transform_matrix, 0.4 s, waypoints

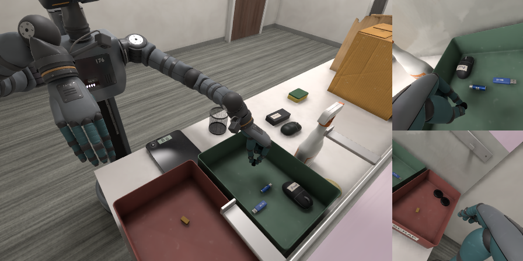R 503 -94 309, 0 0 -100, 100 0 0, 96, tips 15 -12 123, 21 106 124, 4 106 125, -13 107 122, -28 104 102. L 649 313 83, 11 -13 -99, -77 -64 0, 0, tips 14 -40 125, 16 -57 127, 6 -44 67, -10 -41 59, -21 -40 53. Camera 884 -110 634, -59 43 -68, 59 81 1
right matrix: 0.001 1.000 -0.003 0.503 1.000 -0.001 -0.001 -0.094 -0.001 -0.003 -1.000 0.309; gripper: 0.096; thumb: 0.015 -0.012 0.123; index: 0.021 0.106 0.124; middle: 0.004 0.106 0.125; ring: -0.013 0.107 0.122; little: -0.028 0.104 0.102
left matrix: 0.632 -0.767 0.113 0.649 -0.756 -0.642 -0.129 0.313 0.171 -0.004 -0.985 0.083; gripper: 0.000; thumb: 0.014 -0.040 0.125; index: 0.016 -0.057 0.127; middle: 0.006 -0.044 0.067; ring: -0.010 -0.041 0.059; little: -0.021 -0.040 0.053

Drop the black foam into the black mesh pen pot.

left matrix: 0.506 -0.859 0.070 0.580 -0.854 -0.511 -0.098 0.329 0.120 -0.011 -0.993 0.133; thumb: 0.015 -0.049 0.123; index: 0.017 -0.047 0.124; ring: -0.010 -0.041 0.060; little: -0.021 -0.040 0.054
